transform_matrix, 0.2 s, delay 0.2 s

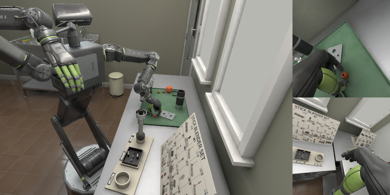R 392 -244 443, 0 0 -100, 100 0 0, 96, tips 15 -12 123, 21 106 124, 4 106 125, -13 107 122, -28 104 102. L 416 274 25, 0 0 -100, -78 -62 0, 14, tips 15 -27 124, 15 -68 126, 6 -43 74, -10 -40 66, -22 -39 59. Base. Camera 953 -516 721, -53 68 -51, 78 63 3
right matrix: 0.000 1.000 -0.002 0.392 1.000 0.000 0.001 -0.244 0.001 -0.002 -1.000 0.443; gripper: 0.096; thumb: 0.015 -0.012 0.123; index: 0.021 0.106 0.124; middle: 0.004 0.106 0.125; ring: -0.013 0.107 0.122; little: -0.028 0.104 0.102
left matrix: 0.625 -0.781 0.004 0.416 -0.781 -0.625 -0.001 0.274 0.003 -0.002 -1.000 0.025; gripper: 0.014; thumb: 0.015 -0.027 0.124; index: 0.015 -0.068 0.126; middle: 0.006 -0.043 0.074; ring: -0.010 -0.040 0.066; little: -0.022 -0.039 0.059
base: 0.000 0.000 0.000

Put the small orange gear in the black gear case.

left matrix: 0.625 -0.781 0.005 0.416 -0.781 -0.625 -0.002 0.273 0.004 -0.003 -1.000 0.025; gripper: 0.006; thumb: 0.015 -0.032 0.124; index: 0.016 -0.061 0.126; little: -0.021 -0.039 0.060
